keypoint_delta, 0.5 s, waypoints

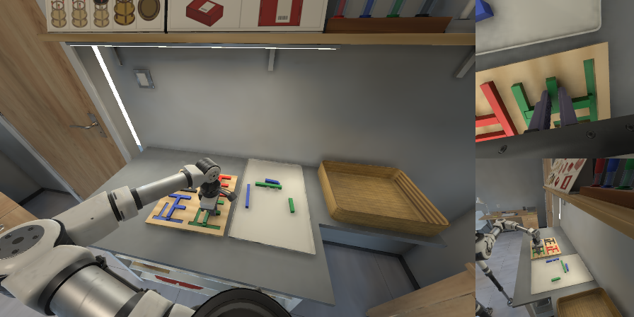R -97 564 376, 0 100 1, -17 1 -99, 13. Base. Head 3 38. Camera 598, 0 62 79, 100 0 0

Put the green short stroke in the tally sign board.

R500504500502501511498501489 B500500500
